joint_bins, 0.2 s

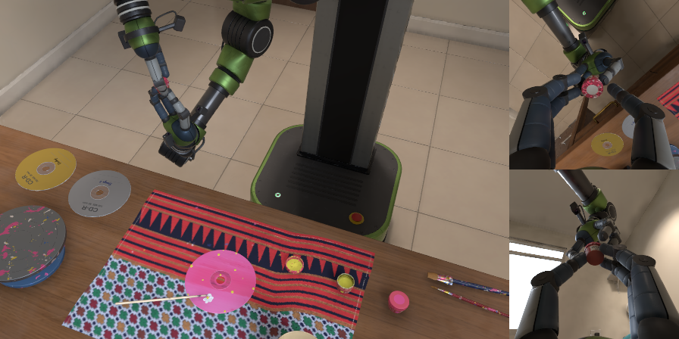R joints 22 4 53 145 -109 -105, 437 -319 92, 10 -17 98, -41 -90 -12, 15, tips 0 -17 144, 12 16 146, -12 14 146. L joints -61 62 39 -39 -111 -97, 440 -321 120, -14 11 -98, 80 60 -5, 38, tips 0 28 145, 12 -27 147, -12 -27 147. Torso joints 465. Camera 1110 140 702, -64 -24 -73, -36 93 1

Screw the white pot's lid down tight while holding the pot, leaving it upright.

128 128 128 128 128 128 1 128 128 128 128 128 128 128 128 128 128 130 124 128 130 129 58 128 126 128 128 130 128 128 130 128 128
